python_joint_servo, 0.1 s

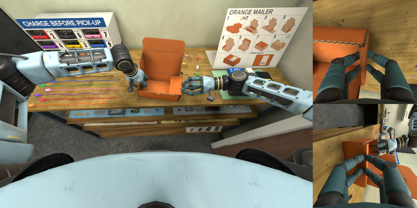R joints 66 74 -90 107 157 -43 -98, 442 -150 925, 14 92 -35, 5 35 94, 1, tips 18 -9 131, 19 9 131, -19 5 130, -19 -13 131. L joints 91 38 -101 106 77 -65 -28, 499 75 891, 25 -18 -95, 19 97 -13, 3, tips 19 10 130, 19 -9 129, -19 -11 130, -19 9 130. Torso joints 670. Base. Camera 117 -3 1352, 48 -1 -88, -2 -100 0
right.servo_j([1.148, 1.297, -1.574, 1.866, 2.745, -0.750, -1.712])
right.gripper.move(0.001)
right.move_thumb(0.018, -0.009, 0.131)
right.move_index(0.019, 0.009, 0.131)
right.move_middle(-0.019, 0.005, 0.130)
right.move_ring(-0.019, -0.013, 0.131)
left.servo_j([1.580, 0.659, -1.756, 1.844, 1.340, -1.137, -0.496])
left.gripper.move(0.003)
left.move_thumb(0.019, 0.010, 0.130)
left.move_index(0.019, -0.009, 0.129)
left.move_middle(-0.019, -0.011, 0.130)
left.move_ring(-0.019, 0.009, 0.130)
torso.move(0.670)
base.move(0.000, 0.000, 0.000)

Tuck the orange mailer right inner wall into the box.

right.servo_j([1.150, 1.291, -1.575, 1.864, 2.741, -0.751, -1.708])
right.gripper.move(0.000)
right.move_thumb(0.018, -0.004, 0.131)
right.move_index(0.019, 0.004, 0.131)
right.move_middle(-0.019, 0.008, 0.131)
right.move_ring(-0.019, -0.008, 0.131)
left.servo_j([1.573, 0.656, -1.759, 1.838, 1.339, -1.130, -0.494])
left.gripper.move(0.000)
left.move_thumb(0.019, -0.009, 0.120)
left.move_index(0.019, 0.017, 0.113)
left.move_middle(-0.019, 0.019, 0.110)
left.move_ring(-0.019, -0.021, 0.111)
